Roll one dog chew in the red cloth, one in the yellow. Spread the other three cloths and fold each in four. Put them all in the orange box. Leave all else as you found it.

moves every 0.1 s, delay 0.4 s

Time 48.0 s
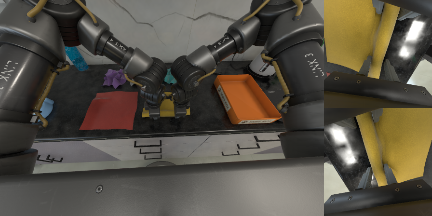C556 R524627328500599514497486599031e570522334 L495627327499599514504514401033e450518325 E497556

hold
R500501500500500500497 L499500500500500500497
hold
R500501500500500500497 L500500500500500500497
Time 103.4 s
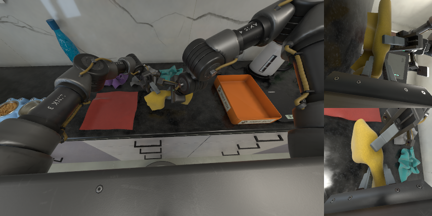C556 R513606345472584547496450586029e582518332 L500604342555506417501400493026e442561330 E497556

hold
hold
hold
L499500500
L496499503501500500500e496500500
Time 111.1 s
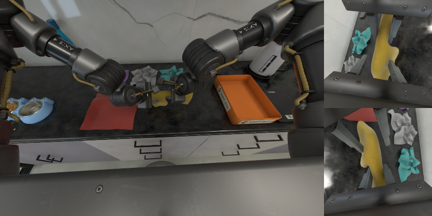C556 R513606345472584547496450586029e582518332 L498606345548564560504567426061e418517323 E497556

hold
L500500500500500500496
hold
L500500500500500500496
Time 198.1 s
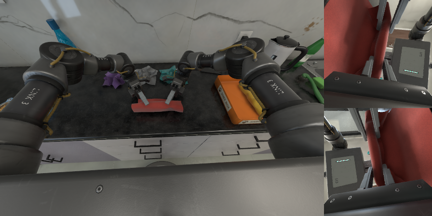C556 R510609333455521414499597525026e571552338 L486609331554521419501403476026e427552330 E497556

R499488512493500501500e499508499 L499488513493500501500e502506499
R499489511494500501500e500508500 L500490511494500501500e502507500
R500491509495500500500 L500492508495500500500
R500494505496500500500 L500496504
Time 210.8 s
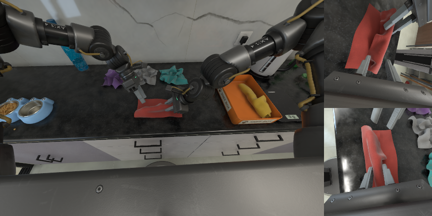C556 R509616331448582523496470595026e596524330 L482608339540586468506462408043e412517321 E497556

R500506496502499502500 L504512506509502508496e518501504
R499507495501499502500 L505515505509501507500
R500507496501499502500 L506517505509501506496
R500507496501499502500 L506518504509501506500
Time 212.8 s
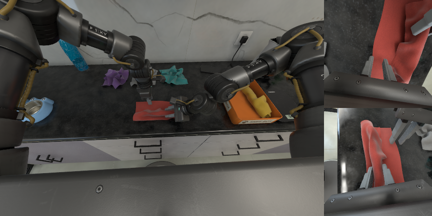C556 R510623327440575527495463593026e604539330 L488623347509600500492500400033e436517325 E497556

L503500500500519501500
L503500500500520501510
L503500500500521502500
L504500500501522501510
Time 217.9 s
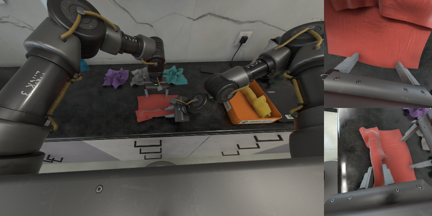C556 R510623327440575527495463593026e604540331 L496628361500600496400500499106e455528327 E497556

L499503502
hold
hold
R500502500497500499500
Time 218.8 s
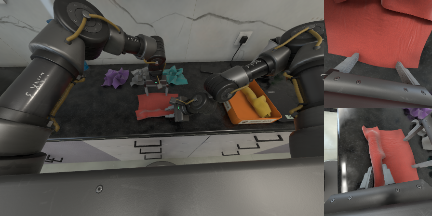C556 R510623327441577525495466594026e603538331 L496628364500600496400500499106e456528327 E497556

hold
R500501500498500499510
R500501501499500500505
hold
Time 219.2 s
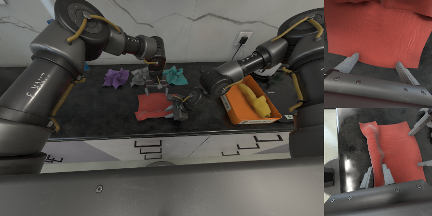C556 R510625327447583517495476597026e597533332 L496629364500600496400500499106e456529327 E497556

hold
hold
hold
hold
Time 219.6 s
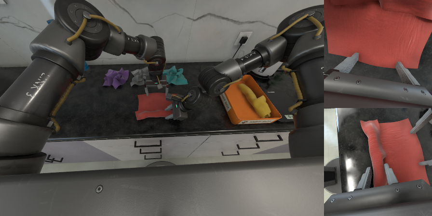C556 R510626327447583516495478597032e597533332 L496629364500600496400500499106e456529327 E497556

hold
hold
hold
hold
R500500500
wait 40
L500503501
L500503503
L499503504
L499503505
L499503506
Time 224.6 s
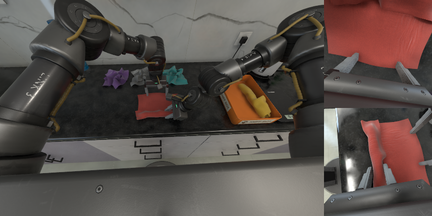C556 R510626327447583516495478597031e597533332 L496629364500600496400500499106e456529327 E497556

L499503507
L500503507
L500503507
L500503506
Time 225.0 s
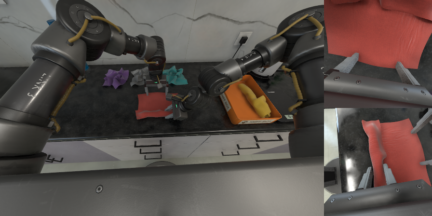C556 R510626327447583516495478597031e597533332 L496629365500600496400500499106e457529327 E497556

R500501500500500500497 L499503506
R500501500500500500509
L499503503
hold
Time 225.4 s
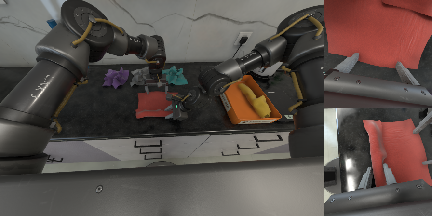C556 R510626327447583516495478597032e597533332 L496629368500600496400500499106e458530327 E497556

hold
hold
hold
L499497500500499500497
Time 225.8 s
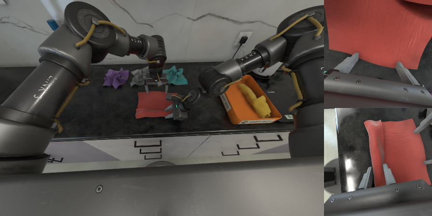C556 R510626327447583517495477597031e597533332 L496629369500600496400500499106e459531327 E497556

L499494500500498500500
L498490499500497500496e493497501
L498488497500497499496e490495501
L497487496501496499500e487494501
L496489495501494499496e485491500
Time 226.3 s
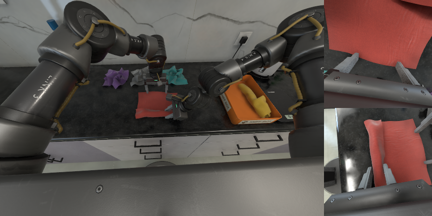C556 R510626327447583516495478597031e597533332 L496628369500600496400500497103e458530326 E497556

L495489493501490498500e480492501
L493490491501488497496
L492490489501486496500
L490490488501484495496
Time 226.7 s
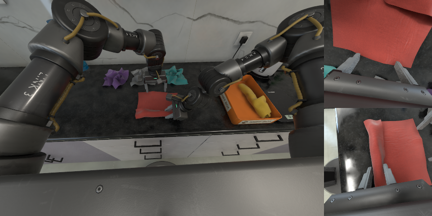C556 R510626327447583516495478597031e597533332 L495623367501600497400501492095e454527327 E497556

L490491486501482494500
L489492485500481493496
L489492484500480493500
L490493484499480492496
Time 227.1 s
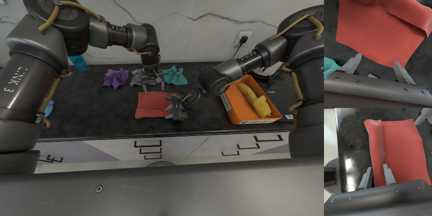C556 R510626327447583516495478597031e597533332 L492619363506600499404506474087e442524327 E497556

L491494483499480492500
L492495483498480492496
L493496483498481493500
L494498484498482493496e472503494
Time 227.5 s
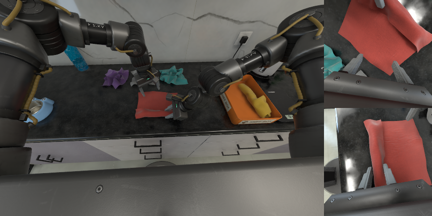C556 R510626327447583516495478597031e597533332 L488616357516599503415515449079e426525326 E497556

L496500484498483493500
L497501483497484493496
L497503481496484493500
L497503481496483492496
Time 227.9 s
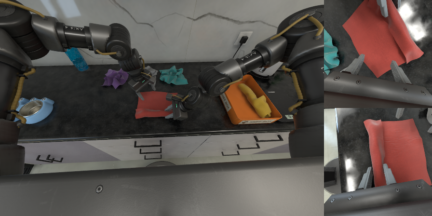C556 R510626327447583516495478597031e597533332 L485614351524597506433522429071e414527324 E497556

L498504480496482492500
L498505479496483492496
L498506478495483492500
L498506479495484491496
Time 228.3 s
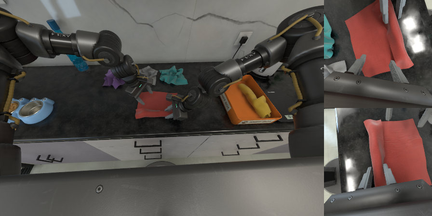C556 R510626327447583516495478597031e597533332 L483615344532594509453524415063e405531322 E497556

L499505481495485491500
L499506481495486492496
L499505483495487493500
L499505484495488494496
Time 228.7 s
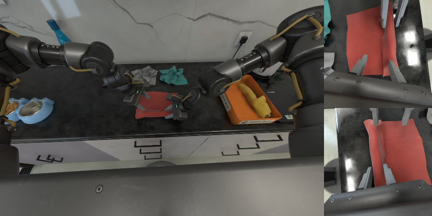C556 R510626327447583516495478597031e597533332 L483617336540591512477522405055e396537320 E497556

L499504487495490494500
L500503489496492495497
L500501494
L500500497499498499500
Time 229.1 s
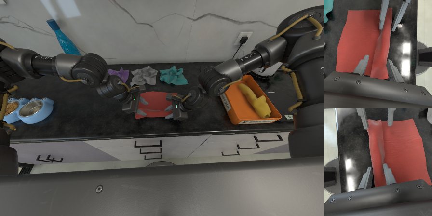C556 R510626327447583516495478597031e597533332 L482619329547587514497518402047e391542317 E497556

hold
hold
hold
R500500500499500499503 L501503500
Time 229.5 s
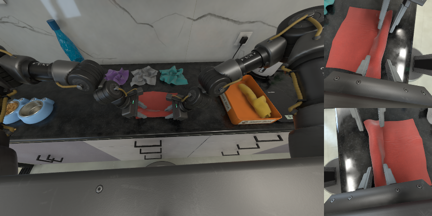C556 R510626327447583516495478597031e597533332 L482620326550586514505514401044e388545316 E497556

R500500500498500499506 L503505501e505500503
R500501500498500498500 L505507501
R500501500497500498505 L506506501501501501500
L505507500
R499500501497500499500 L505507501
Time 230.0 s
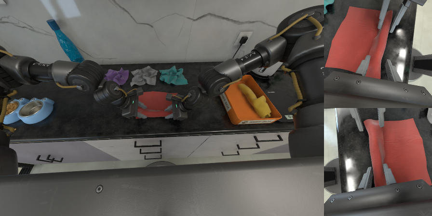C556 R510626327448584516495479598033e597532332 L483621326550586514505513401044e389545316 E497556

L504507501
R500500500498500500500 L503505501
R500501499498500500500 L503505500
R500501500498500500500 L503504500500500500497
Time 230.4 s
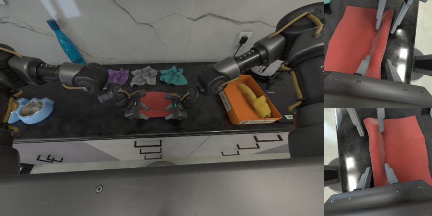C556 R510626327450585513495482598038e595531332 L485624327549586514504514401044e391547318 E497556

R500500500498500500500 L503504500
L502503500
hold
hold
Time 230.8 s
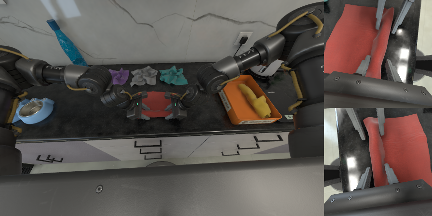C556 R510627327450586510495485599038e595531332 L486626327549586515504514401042e393548319 E497556

hold
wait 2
R500500500500500500496 L500500500500500500496
hold
R500500500500500500496 L500500500500500500496
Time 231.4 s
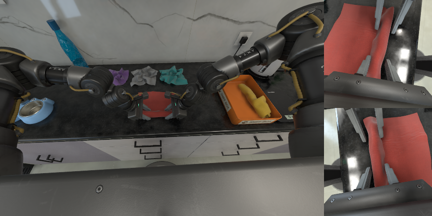C556 R510627327450586509495486599038e596531332 L487627327549586515504514401041e393549319 E497556

R500500500500500500496
L500500500500500500496
hold
hold
hold
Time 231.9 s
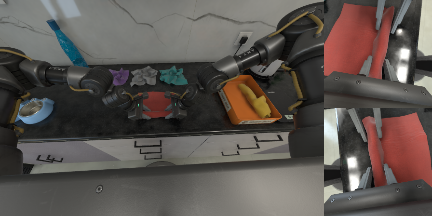C556 R510627327450586509495486599030e596531332 L487627327549586515504514401033e393549319 E497556

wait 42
R500500499500500500496 L500500500500500500496
hold
R500500500500500500496
R500501500 L500500500500500500496
R500502500500500500496
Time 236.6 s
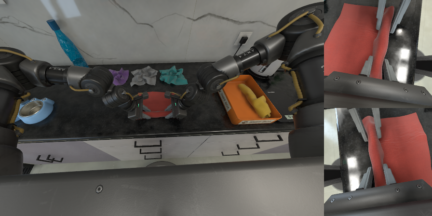C556 R510627327450586509495486599029e596531332 L487627327549586515504514401030e393549319 E497556

L500500501500499500496
hold
R500502499499500499500
hold
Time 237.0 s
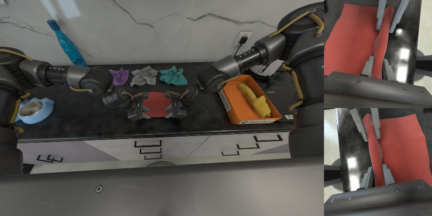C556 R510626328449586510495486599027e596531332 L487627327549586514504514401026e393549319 E497556

hold
hold
hold
hold
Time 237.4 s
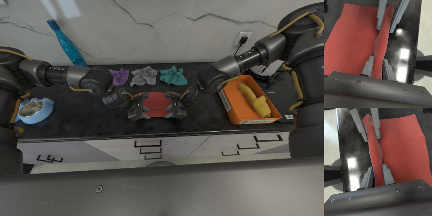C556 R510626327449586510495486599027e596531332 L487627327549586514504514401026e393549319 E497556

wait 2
R500502500495500499500 L500500501495500499500
R500502500490500499500 L500499501490499499500
R500501500485499499500 L500498501486499498500
R501501500483499499500 L500497501485499499500
R501500500482500499500 L500497501484499499500
R501500500482500498500 L500497501483499499500
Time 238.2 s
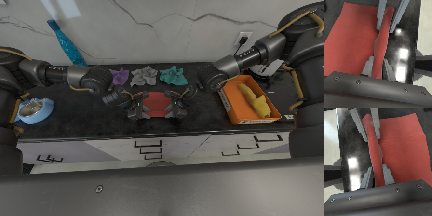C556 R510626328450586505495491600027e596531332 L486627327549586509504508400026e393549319 E497556

R500500500483500498506e494502502 L500497501483499499500
R500500500483499498500 L500497501483499499500
R500499500483499499500 L500497501484500499500
R500499499483500499500 L500498501484500499500e509500504
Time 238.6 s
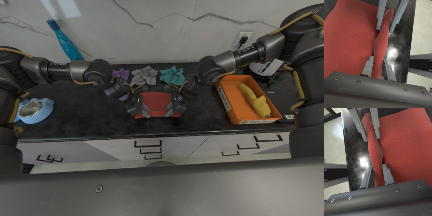C556 R510626328450586486495513599026e597532332 L487626327551586491505487401026e393549319 E497556

R500499499483500499500 L500498501484500499500
R500498500484500499500 L500498501484500499500
R500498500484500499500 L500498501484500499500
R500498500484500499500 L500499501484500500500
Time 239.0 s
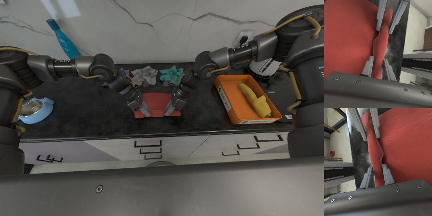C556 R510625328452581467495535594026e595534333 L487624327552581472505465406026e396549320 E497556

R500498501483500499500 L500499501484499500500
R500498501482500499500 L500499501483499500500
R500499501482500499500 L499499501482500499500
R500499501481500499500 L499499501481500499500
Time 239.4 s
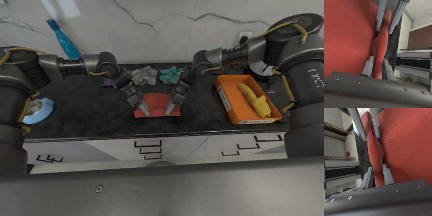C556 R510624328453573450496555584026e592538334 L487624328553572455504445416026e401551322 E497556

R500499502482500499500 L500499502482500499500
R501499501483500499500 L500499502483500500500
R500499501486500499500 L500499501486500500500
R500500501488500499500 L500499501489500500500
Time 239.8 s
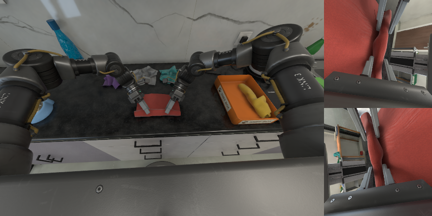C556 R510623329454559434497573568026e587545336 L486623328554559439503427432026e408554325 E497556

R500500500 L500499501493500500500
R500500500497500500500
R500500500500500500500
L500500499
